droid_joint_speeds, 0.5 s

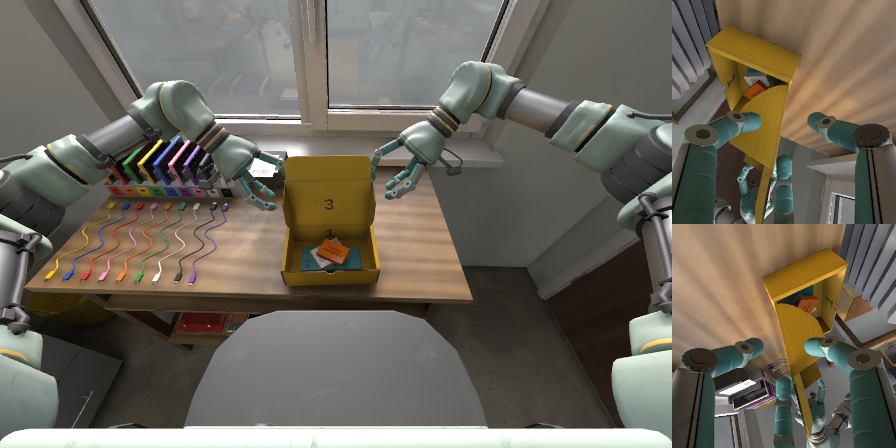R joints 94 38 -91 80 -79 92 59, 532 -112 177, -19 59 -78, -61 55 57, 49, tips 0 -33 146, 29 17 146, -28 16 147. L joints 83 44 -75 88 -92 94 64, 522 138 157, -12 -61 -78, 61 58 -54, 55, tips 0 36 146, 30 -18 147, -31 -18 146. Torso joints 244. Base. Head 0 49. Camera 105 -1 536, 65 0 -76, 0 -100 0

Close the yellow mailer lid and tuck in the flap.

[0.61, -0.83, -0.55, -0.82, -0.34, 0.94, 0.24, 0.65, 0.000, 0.000, 0.000, 0.000, 0.000, 0.000, 0.000, 0.000, 0.000, -0.11, 0.16, -0.10, 0.38, -0.35, -0.19, 0.99, 0.41, 0.000, 0.031, 0.000, 0.028, -0.017, 0.000, -0.027, -0.016, 0.000, 0.000, 0.000, 0.000, 0.000, 0.00, 0.00]
